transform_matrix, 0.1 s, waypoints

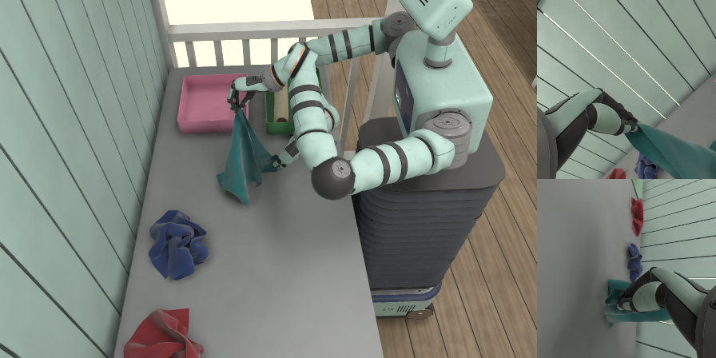R 450 64 116, 37 -33 -87, 67 75 0, 0, tips 12 35 106, 17 43 106, 3 40 107. L 556 79 362, 35 0 -94, -94 0 -35, 0, tips 13 -33 106, 18 -40 105, 4 -41 106. Base. Camera 483 920 1067, 0 -65 -76, -100 2 -2
right matrix: -0.646 0.666 0.374 0.450 0.577 0.746 -0.331 0.064 -0.500 0.002 -0.866 0.116; gripper: 0.000; thumb: 0.012 0.035 0.106; index: 0.017 0.043 0.106; middle: 0.003 0.040 0.107
left matrix: -0.002 -0.939 0.345 0.556 -1.000 0.001 -0.003 0.079 0.003 -0.345 -0.939 0.362; gripper: 0.000; thumb: 0.013 -0.033 0.106; index: 0.018 -0.040 0.105; middle: 0.004 -0.041 0.106
base: 0.000 0.000 0.000

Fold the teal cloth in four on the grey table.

right matrix: -0.692 0.642 0.330 0.444 0.582 0.767 -0.270 0.044 -0.426 0.005 -0.905 0.122; thumb: 0.014 0.050 0.100; index: 0.017 0.034 0.103; middle: 0.004 0.034 0.103
left matrix: -0.001 -0.938 0.345 0.557 -1.000 0.001 -0.001 0.079 0.001 -0.345 -0.938 0.362; thumb: 0.013 -0.042 0.103; index: 0.017 -0.035 0.103; middle: 0.004 -0.038 0.105
